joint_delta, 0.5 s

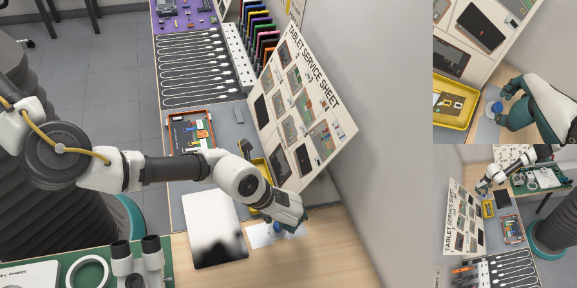R joints -6 51 59 33 -33 41, 310 -712 819, 0 1 -100, 64 -77 0, 34, tips 15 23 125, 24 71 125, 6 72 125, -10 40 67, -22 39 60. Torso joints 449. Base. Camera -60 -851 1541, 48 43 -77, 65 -76 -2

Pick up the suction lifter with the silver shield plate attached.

R554464424498530434501t500500500i500500500m500500500r500500500l501500499
